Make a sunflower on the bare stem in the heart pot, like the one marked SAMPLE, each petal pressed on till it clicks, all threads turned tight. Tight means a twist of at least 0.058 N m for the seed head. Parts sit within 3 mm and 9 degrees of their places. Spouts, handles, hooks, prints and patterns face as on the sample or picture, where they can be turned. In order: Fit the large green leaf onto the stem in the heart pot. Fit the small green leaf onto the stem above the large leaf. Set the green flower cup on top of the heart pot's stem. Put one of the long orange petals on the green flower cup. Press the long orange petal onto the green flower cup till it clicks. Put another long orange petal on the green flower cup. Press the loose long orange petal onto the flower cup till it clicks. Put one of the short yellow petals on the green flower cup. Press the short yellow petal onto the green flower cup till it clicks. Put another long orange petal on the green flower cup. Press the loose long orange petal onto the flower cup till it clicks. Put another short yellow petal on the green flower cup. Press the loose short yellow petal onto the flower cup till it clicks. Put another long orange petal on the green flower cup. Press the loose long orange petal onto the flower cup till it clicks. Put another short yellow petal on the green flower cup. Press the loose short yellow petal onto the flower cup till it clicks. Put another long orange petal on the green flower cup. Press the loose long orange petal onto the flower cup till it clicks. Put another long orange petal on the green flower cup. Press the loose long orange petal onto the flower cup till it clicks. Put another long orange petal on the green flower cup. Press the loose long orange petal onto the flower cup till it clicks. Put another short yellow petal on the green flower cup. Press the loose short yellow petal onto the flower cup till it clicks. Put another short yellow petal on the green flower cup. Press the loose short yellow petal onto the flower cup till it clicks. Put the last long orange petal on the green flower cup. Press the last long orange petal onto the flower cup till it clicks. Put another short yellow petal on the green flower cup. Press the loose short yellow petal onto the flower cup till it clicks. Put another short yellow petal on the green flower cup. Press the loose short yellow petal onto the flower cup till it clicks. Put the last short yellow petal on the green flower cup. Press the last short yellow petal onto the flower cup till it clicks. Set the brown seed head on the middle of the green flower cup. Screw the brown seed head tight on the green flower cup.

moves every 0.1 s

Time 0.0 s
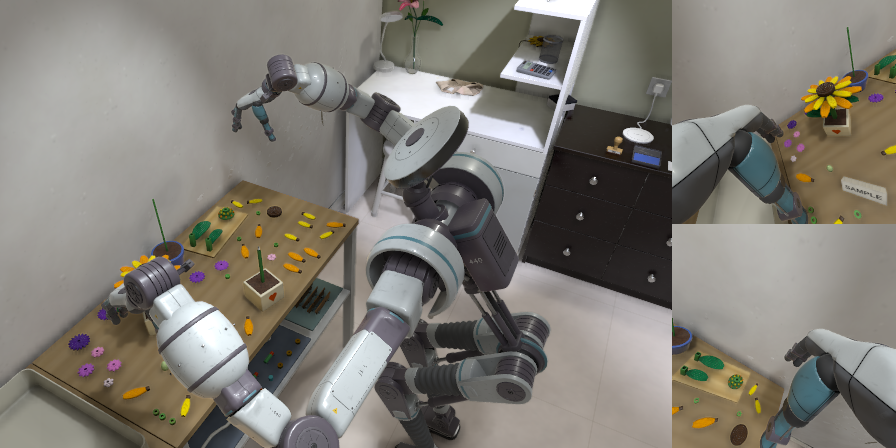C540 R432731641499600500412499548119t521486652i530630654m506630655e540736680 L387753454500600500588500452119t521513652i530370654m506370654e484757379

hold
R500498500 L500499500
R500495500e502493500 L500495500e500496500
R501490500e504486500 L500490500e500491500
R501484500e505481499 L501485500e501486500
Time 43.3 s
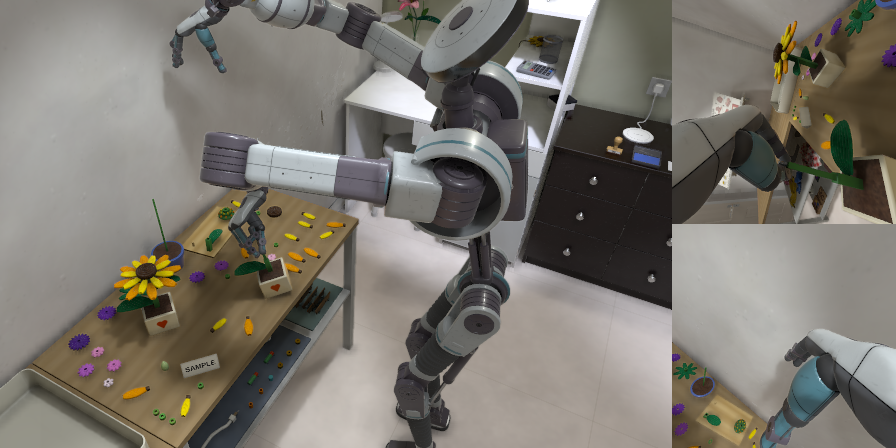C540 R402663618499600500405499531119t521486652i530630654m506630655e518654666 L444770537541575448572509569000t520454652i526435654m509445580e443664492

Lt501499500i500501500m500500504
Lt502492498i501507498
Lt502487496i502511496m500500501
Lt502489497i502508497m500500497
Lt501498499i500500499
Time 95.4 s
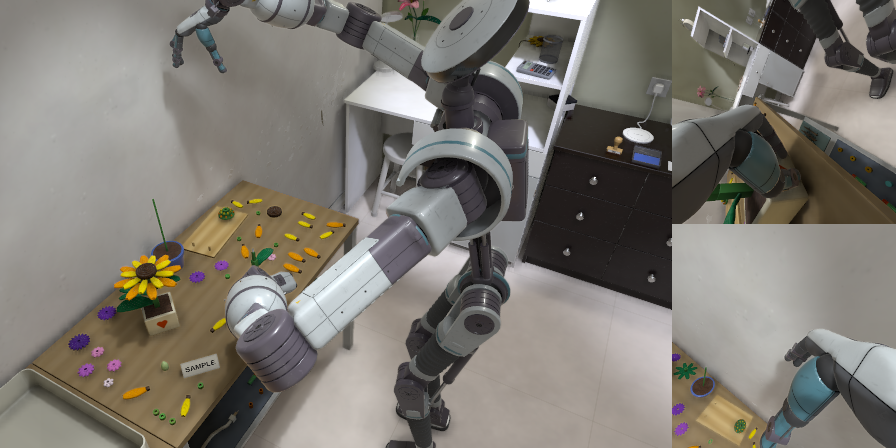C540 R402663617499600500405499531119t521486652i530630654m506630655e518654666 L453812529466587536427500432013t530466653i523420654m509446587e473706400

L500499501t491497500e500498500
L504495497t493501501i500497501m500498504
L507487495t491502501
L508479493t492503500m500500503
L507467493t497501500m500500502
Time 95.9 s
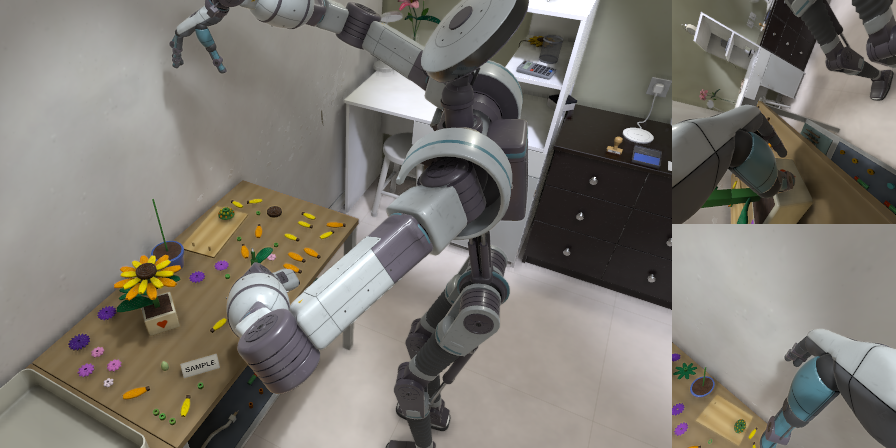C540 R402663618499600500405500531119t521486652i530630654m506630655e518654666 L456805527466587537426500432016t519467653i523418655m509445590e475703397

L504457495t501500500e506477485
L502463498m500500502
L501482500
Lm500501501
hold
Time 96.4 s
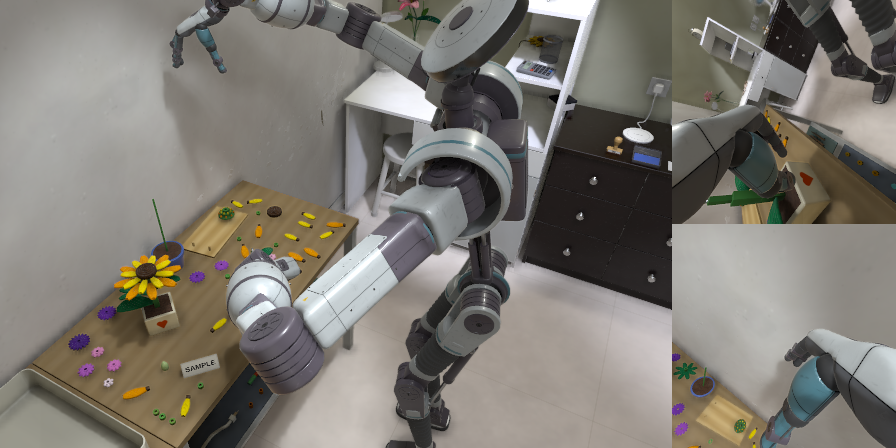C540 R402663618499600500405500531119t521486652i530630654m506630655e518654666 L457793526466587537426500433015t521467654i523418655m509445593e477696392

L500500500
hold
L500494500
L500479499
L501466499
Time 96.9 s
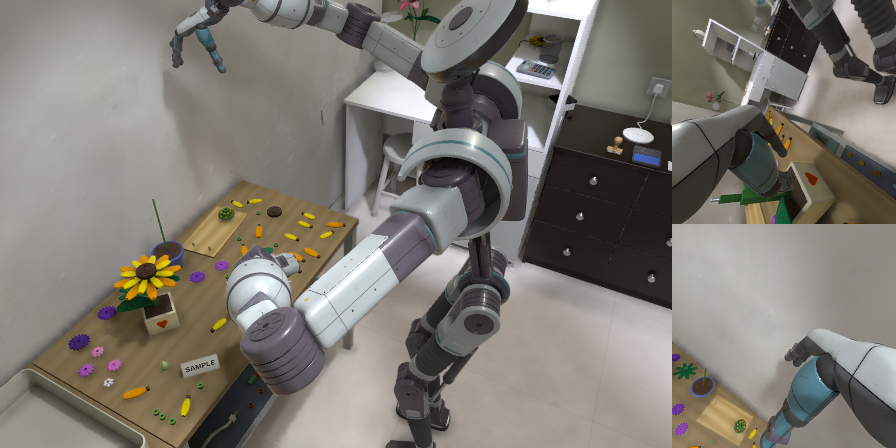C540 R402663618499600500405499531119t521486652i530630654m506630655e518654666 L457787525466587537426500433015t521467654i523418655m509446593e478694391

L502462498
L502467498e505485492
L501477499
L500487499
hold
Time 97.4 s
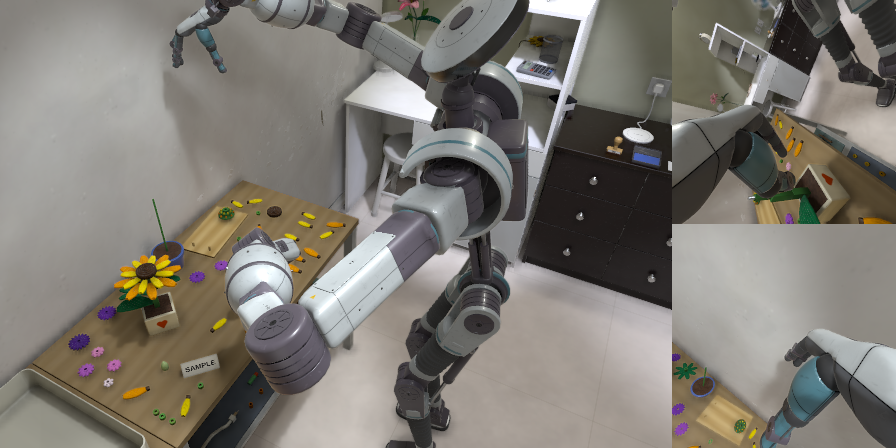C540 R402663618499600500405500531119t521486652i530630654m506630655e518654666 L457775524466587537426500433015t521467654i523418655m509446593e480688387

L500499500
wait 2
Li499498500
Lt500508501i501493501m499500510
Lt501520502i503477503m498492532
Lt501535501i507463501m496455556
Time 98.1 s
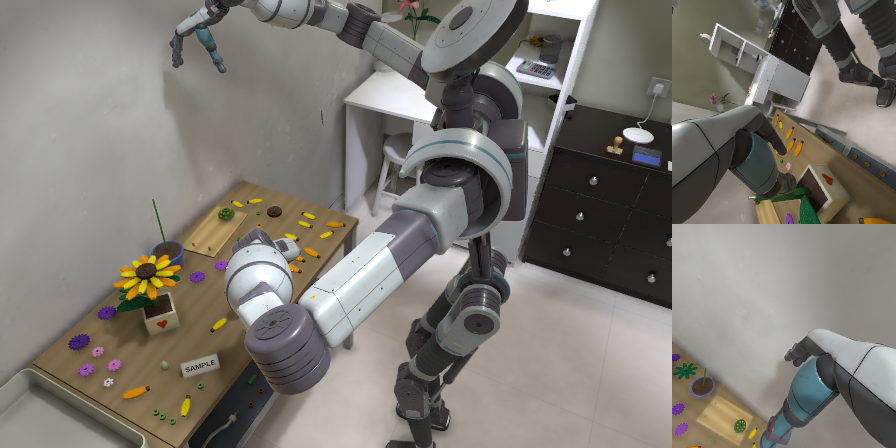C540 R402663618499600500405499531119t521486652i530630654m506630655e518654666 L457775524466587537426500433027t521475655i524408657m508446606e481688387

Lt501536498i508465498m501431549
Li507481497m502434526
Lt500514497i505489497
Lt500507498i502494498
hold
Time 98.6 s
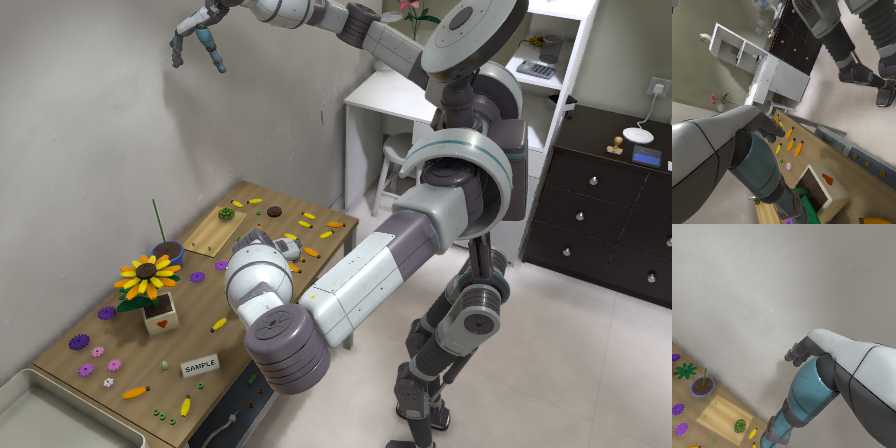C540 R402663618499600500405499531119t521486652i530630654m506630655e518654666 L457775524466587537426500433119t522513652i534372654m509371654e481688387

hold
hold
hold
L500495501500499500500t500493501i500505501m500502500
L500488501499497500500t500490501i500508501m500506500
L498478504499495499500t500488501i500510501m500509500
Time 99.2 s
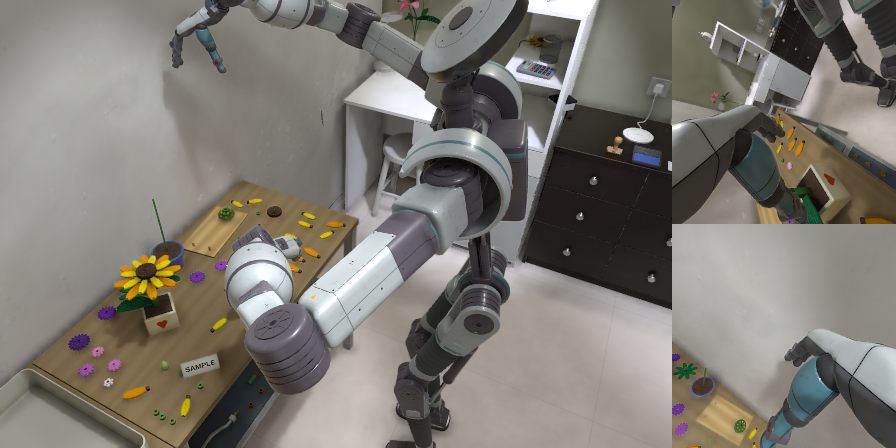C540 R402663618499600500405499531119t521486652i530630654m506630655e518654666 L457772525466587536427500431113t522508653i533375654m509373654e481687387

L496471509498493498500t500489500i500510500m500511500
L491466520497490496500t500489500i500510500m500511500e484487513
L485467531497489496500t499493500i500511500m500511500e474486524
L479475541497488496500t499494500i500505500m500506500
L476486547497487495500i500504500m501505500
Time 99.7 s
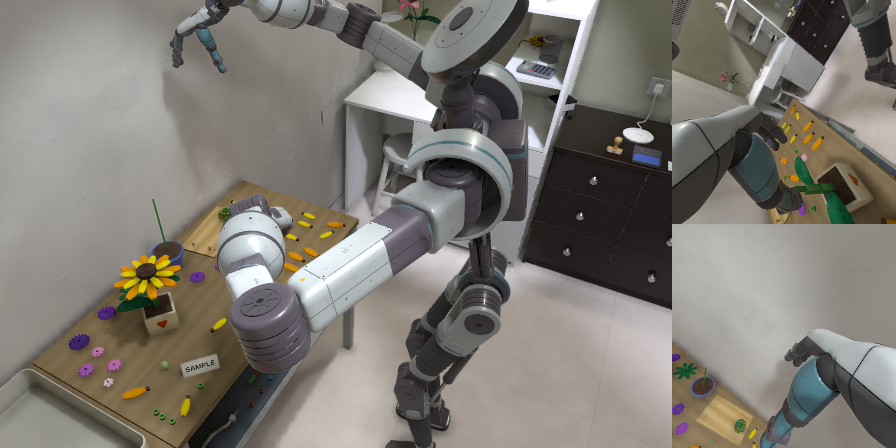C540 R402662617499600500405499531119t521486652i530630654m506630655e518654666 L451757536466590525441500419083t521494653i533391655m509389654e471681396

L475496550497487495500t500495500i500501500m500501500
L474502551497487496500t501489500i500504500m500504500
L475507550498487496500t501500500i500501500m500502500e469502552
L475511549498487496500t500503500e473503551
L475514548499487496500e477507551
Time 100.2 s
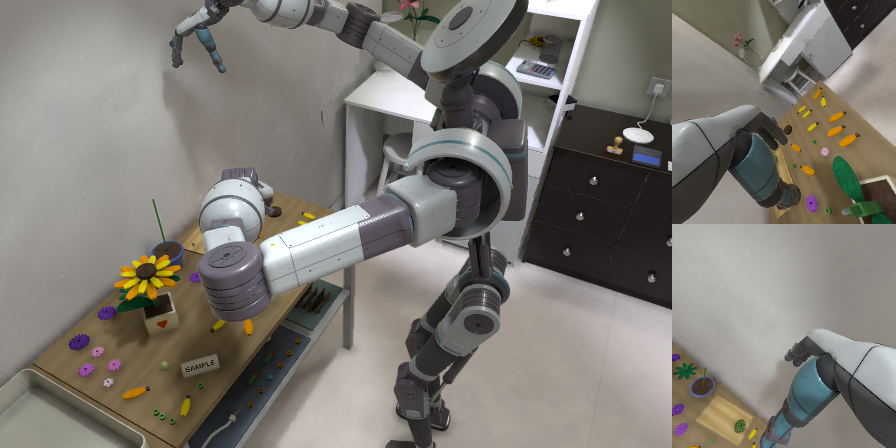C540 R402663618499600500405499531119t521486652i530630654m506630655e518654666 L438758562470595512462499408076t522489653i533393655m509392654e453682423

L476516548499487495500e480511551
L475518547499487495500e483513550
L475520547499487496500e486514550
R500500500 L476522546500487496500e490515550
L476522545500487496500
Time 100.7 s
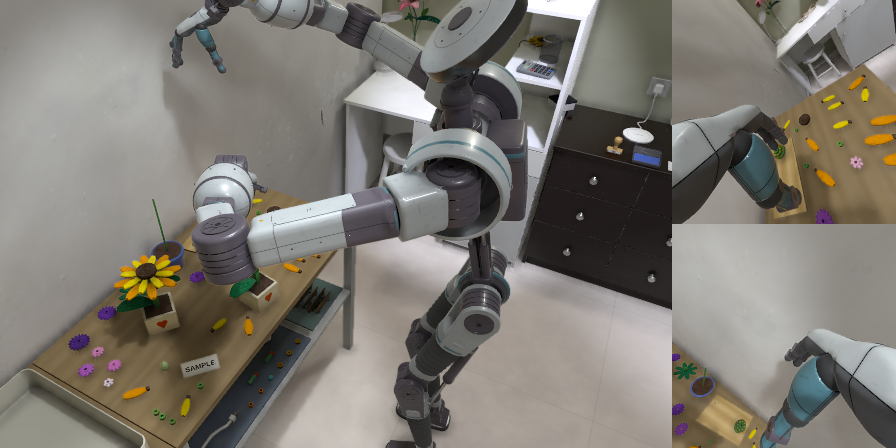C540 R402663618499600500405500531119t521486652i530630654m506630655e518654666 L426768587478598503485499401078t521491653i533393655m509392654e445688451

L476523545500487495500
L477526544500487495500
L476527544501487496500e500519550
L475527543501487496500e503518550
L476527543501487496500e506519551
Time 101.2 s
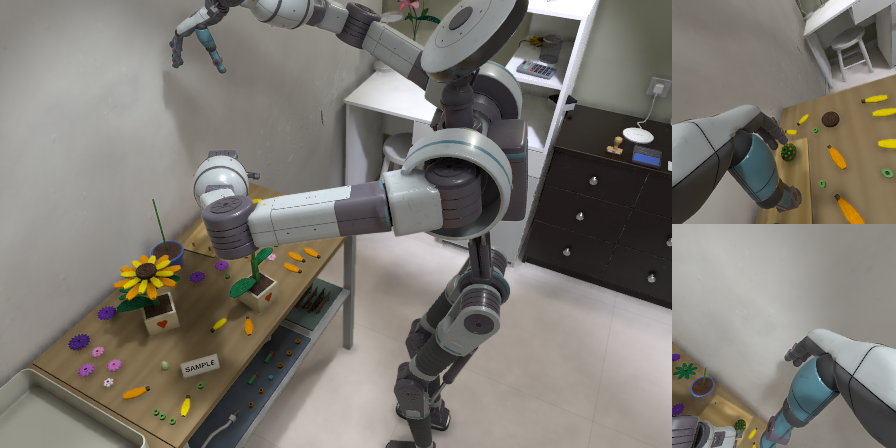C540 R402663618499600500405499531119t521486652i530630654m506630655e518654666 L414780611489599498509499400078t521491653i533393655m509392654e444697478

L477528542501487496500e509521552
L478529541502488496500e513522552
L479530538502488496500e516522552
L481527533502489497500
L485525525502491498500
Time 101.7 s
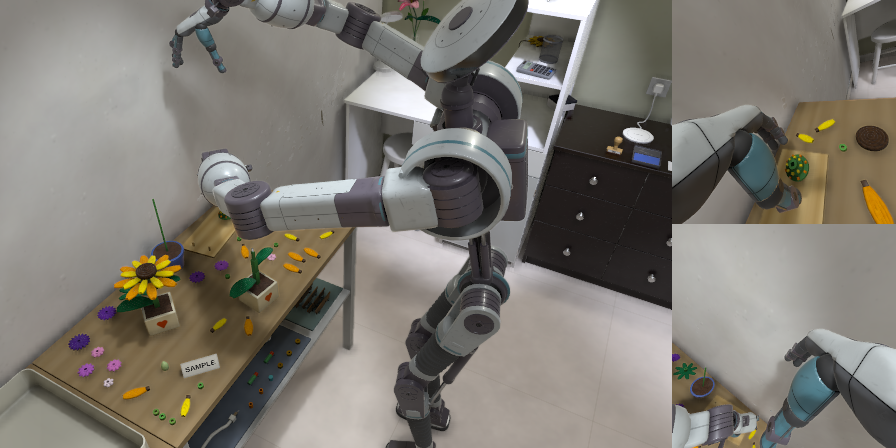C540 R402663618499600500405499531119t521486652i530630654m506630655e518654666 L403794632499600499530499405078t521491653i533393655m509392654e451708506

L490519515501494500500
L494513508501496500500
hold
hold
L500502499
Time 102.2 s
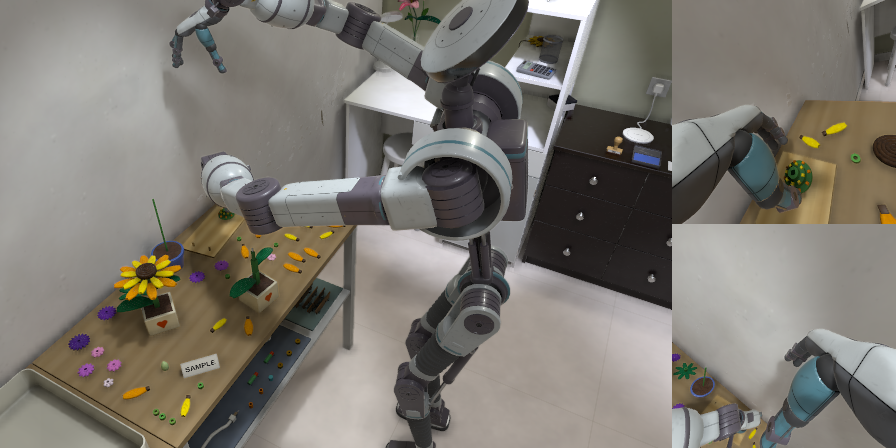C540 R402663618499600500405499531119t521486652i530630654m506630655e518654666 L400799637500600500537500407078t521491653i533393655m509392654e455712514

hold
hold
hold
hold
hold
L501504500
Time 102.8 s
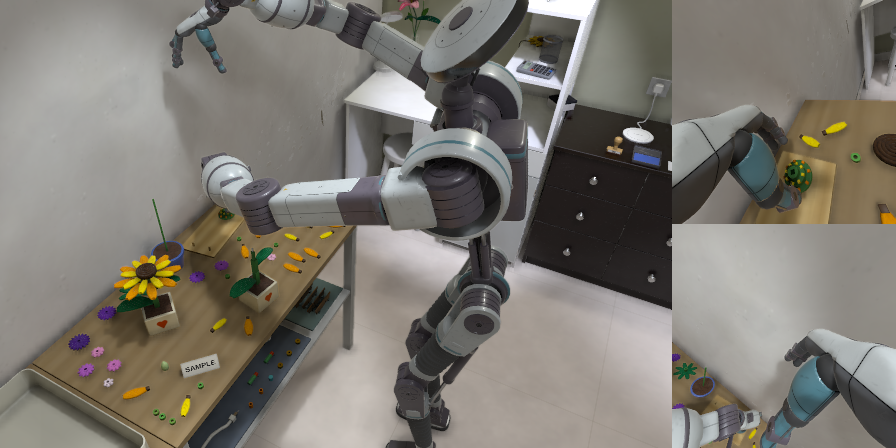C540 R402663618499600500405499531119t521486652i530630654m506630655e518654666 L400800637500600500537500407078t521491653i533393655m509392654e455712514

L501510500
L502516499
L502520499
L500520499
L500518499
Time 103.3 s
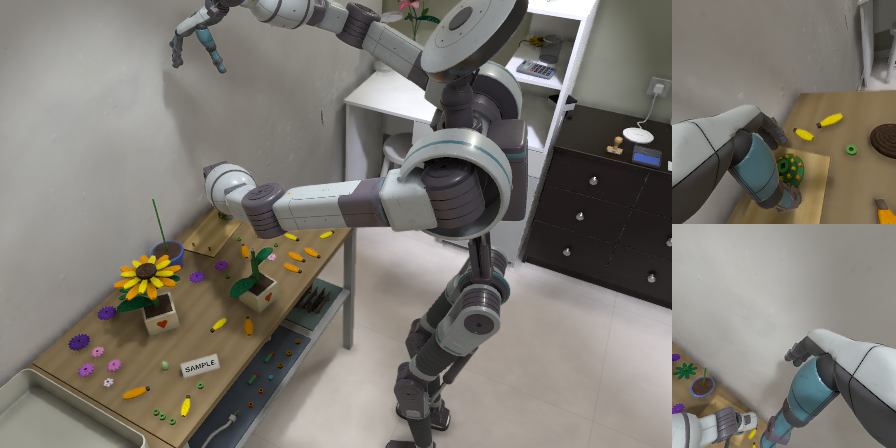C540 R402663618499600500405499531119t521486652i530630654m506630655e518654666 L401809636500600500537500407078t521491653i533393655m509392654e458717516

L500514500
L501511500
hold
L500502500
hold
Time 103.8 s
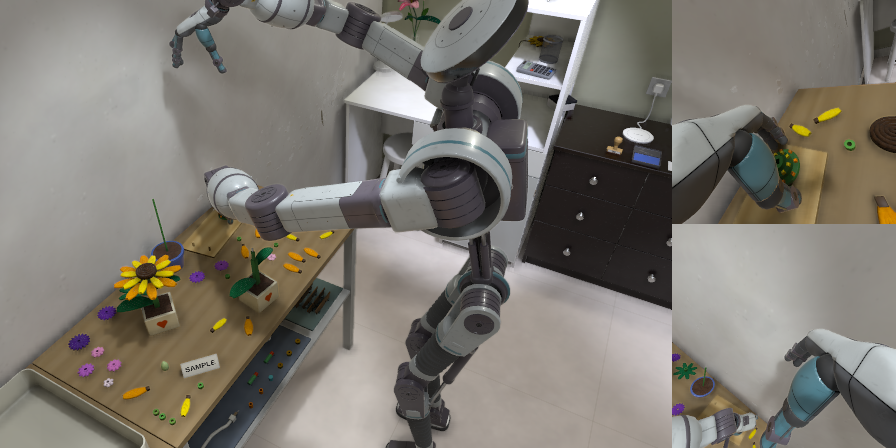C540 R402663618499600500405499531119t521486652i530630654m506630655e518654666 L401813637500600500537500407078t521491653i533393655m509392654e460720518

hold
Lt500498500i500501500m500502500
Lt500494500i500505500m500505500
hold
Lt500495500i500505500m500505500
Lt500496500i500505500m500505500
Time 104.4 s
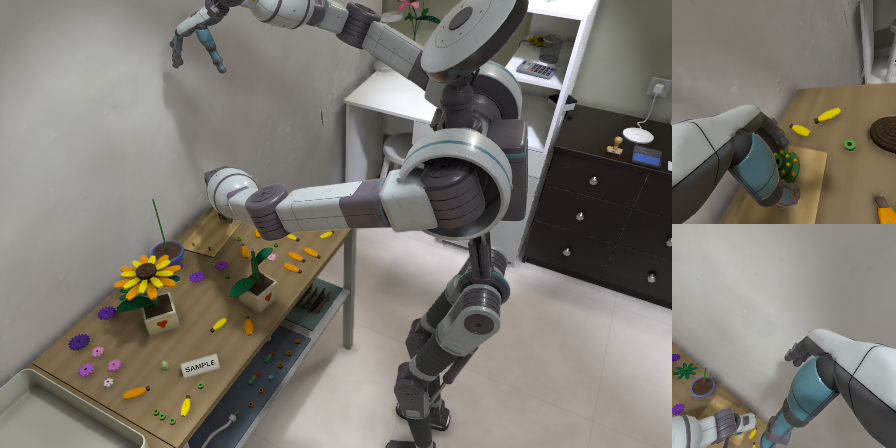C540 R402663618499600500405499531119t521486652i530630654m506630655e518654666 L401813637500600500537500407066t522485653i533398655m509398654e460720518

Lt500496500i500505500m500505500
Lt500496500i500505500m500505500
Lt500496500i500505500m500504500
Lt500496500i500505500m500505500
Lt500496500i500505500m500504500
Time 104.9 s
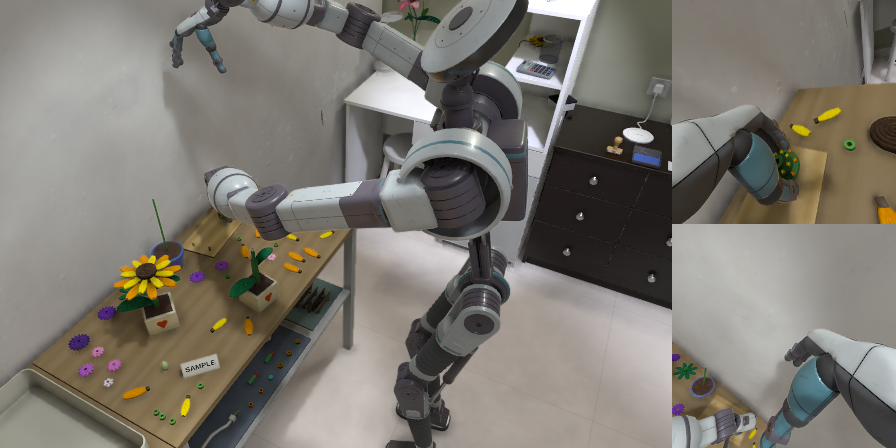C540 R402663618499600500405499531119t521486652i530630654m506630655e518654666 L401813636500600500537500407054t522480653i533406655m509405654e460720518

Lt500501500i500505500m500499500
Li500505500m500499500
Lt500498500i500501500m500501500
Lt500494500m500503500
hold
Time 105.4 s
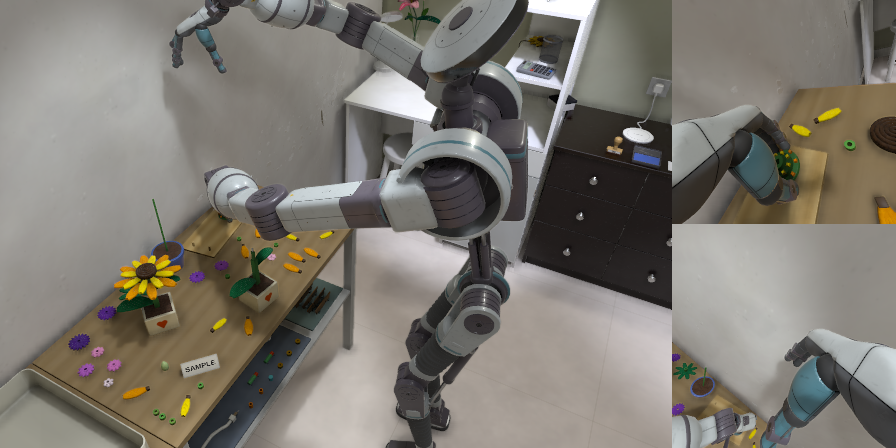C540 R402663618499600500405499531119t521486652i530630654m506630655e518654666 L401813637500600500537500407053t522480653i533408655m509405654e460720518

Li500501500
Li500502500
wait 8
L500498500e498495500
L500495500
L499492500
L500492500
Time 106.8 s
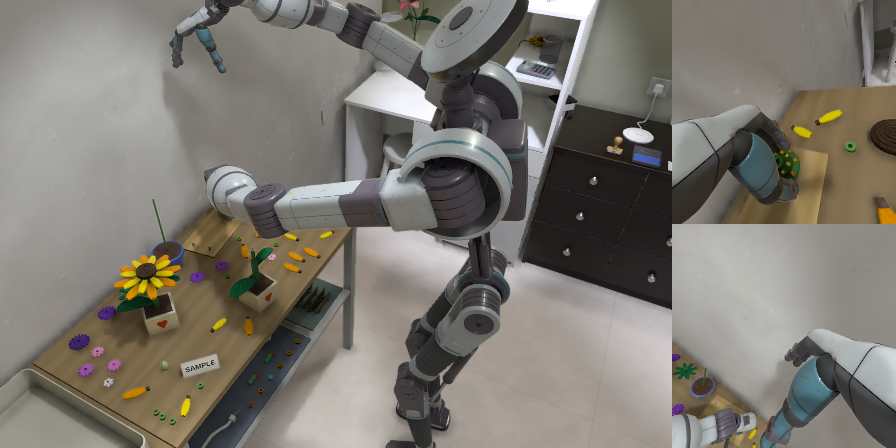C540 R402663618499600500405499531119t521486652i530630654m506630655e518654666 L401811636500600500537500407053t522480653i534408655m509405655e459718517

L500490500
L500489500
L500486500
L500484500
L500485500
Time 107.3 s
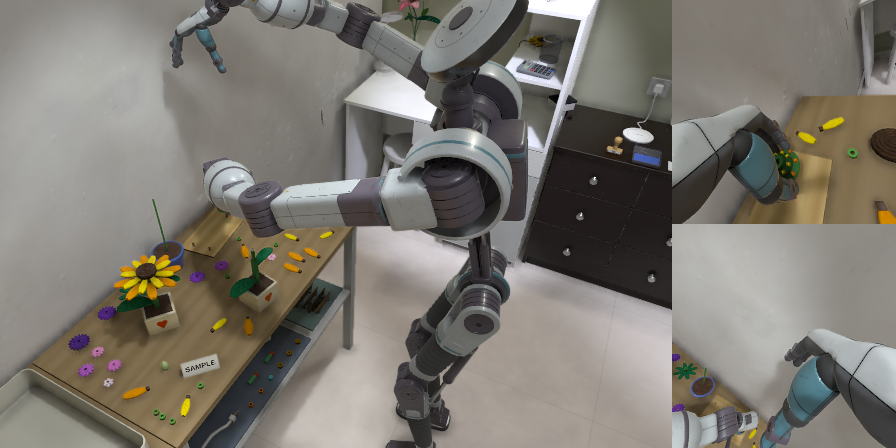C540 R402663618499600500405499531119t521486652i530630654m506630655e518654666 L401803636500600500537500407053t522480653i534408655m509405655e456715515

L500490500
L500494501
hold
L500500500
hold
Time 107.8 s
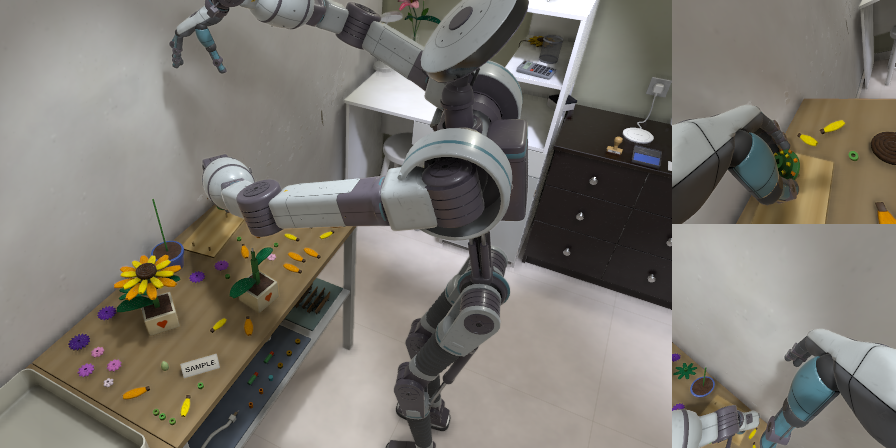C540 R402663618499600500405499531119t521486652i530630654m506630655e518654666 L401802637500600500537500407053t522480653i534408655m509405655e456713514

hold
hold
L500495500t501493499i500504499m500504499
L501489498500501500500t501488499i499506499m500506499
L504482489500503500500t502486498i499507498m500507498e489487480
L509479478500506500500t501486498i499507499m500508498
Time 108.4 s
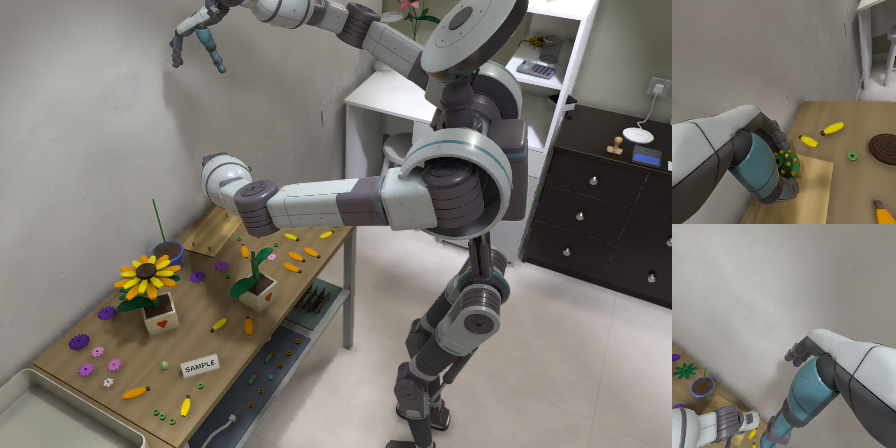C540 R402663618499600500405499531119t521486652i530630654m506630655e518654666 L402797635500600500535500406051t522479653i533409655m509406654e453711510

L513475466500509499500t501486498
L517473459500511499500
L517472455500511499500e486485445
L518472455500511499500e489484447
L519472455499511498500e493486448
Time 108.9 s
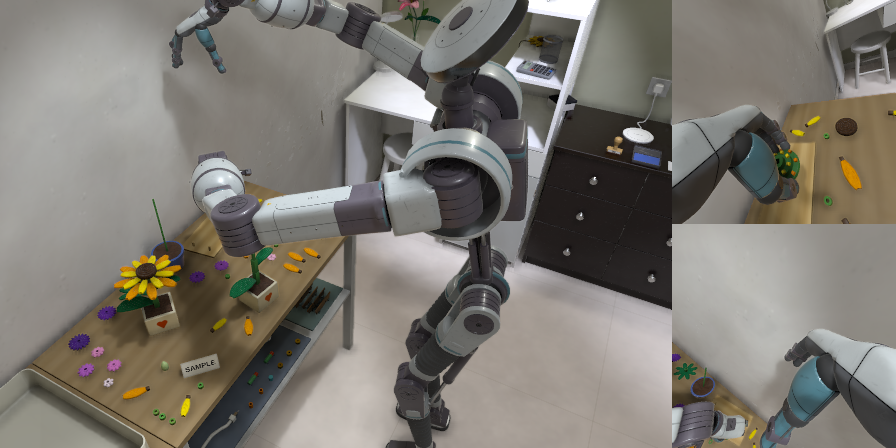C540 R402663617499600500405499531119t521486652i530630654m506630655e518654666 L409783614499600501517501402051t522479653i533409655m509406654e445702483

L520474455499512498500e496488450
L519473454500512498500e499488451
L518474454500511498500e501488452
L519475453499511498500
L520475453499512498500
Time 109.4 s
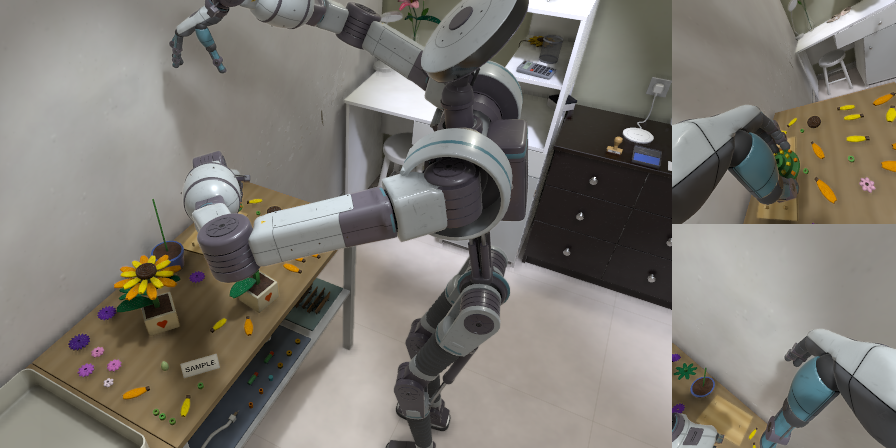C540 R402663618499600500405500531119t521486652i530630654m506630655e518654666 L420770590500600500497500400051t522479653i533409655m509406654e445696456

L519474454499512498500
L518475454499511498500e509488458
L519476453499511498500e510488459
L519476453499511498500e512489459
L520477453499512498500e513491460
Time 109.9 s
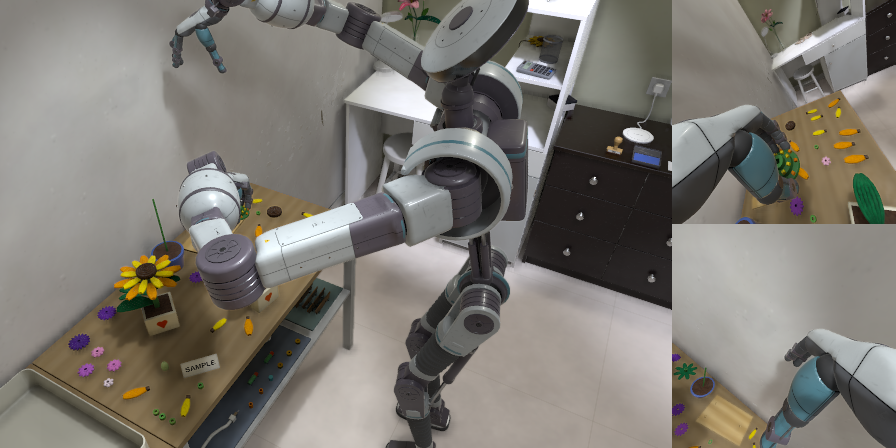C540 R402663618499600500405499531119t521486652i530630654m506630655e518654666 L430757566501600500477500403051t522479653i533409655m509406654e450691433

L519476453499512499500e515490461
L519478453499511499500e516490462
L518480455499511498500e517490464
L517485460499510498500
L513490468499508499500
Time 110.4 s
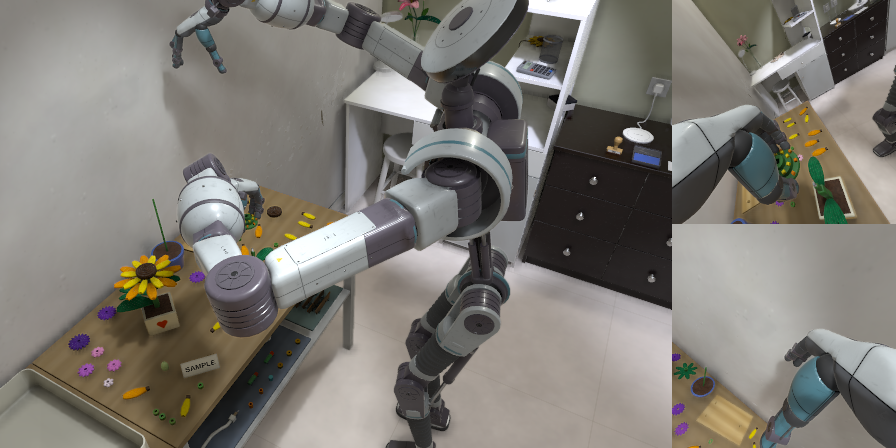C540 R402663618499600500405499531119t521486652i530630654m506630655e518654666 L439746542501600499458500409051t522479653i533409655m509406654e459686414

L508501480
L503508492
L500507499
L499502500500501499500
hold
